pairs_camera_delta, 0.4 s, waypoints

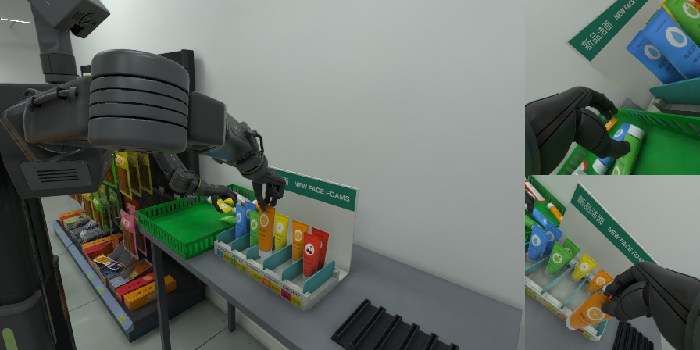R 9 76 712, 1 95 32, 68 -24 69, 1, tips 13 31 105, 21 45 105, 5 45 105, -8 35 47, -18 35 43. L -132 123 1091, 38 81 44, -89 46 -7, 44, tips 13 -11 105, 20 -68 106, 5 -68 106, -8 -34 56, -18 -32 50. Base. Camera 535, 1 -96 -28

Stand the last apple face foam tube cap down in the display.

R: position x=+56 y=+35 z=+69 rotation rx=+0.0 ry=+0.8 rz=+0.2 grip=-1 thumb thumb_x=+2 thumb_y=+15 thumb_z=-5 index index_x=-2 index_y=-7 index_z=-3 middle middle_x=-1 middle_y=-6 middle_z=-3 ring ring_x=+0 ring_y=+0 ring_z=+0 little little_x=+1 little_y=-1 little_z=+1 | L: position x=+20 y=+4 z=+32 rotation rx=-13.6 ry=-19.2 rz=+4.0 grip=+1 thumb thumb_x=+0 thumb_y=+0 thumb_z=+0 index index_x=+0 index_y=+1 index_z=+0 middle middle_x=+0 middle_y=+0 middle_z=+0 ring ring_x=+0 ring_y=+0 ring_z=+0 little little_x=+0 little_y=+0 little_z=+0 | base forward=+0 left=+0 turn_left=+0.0
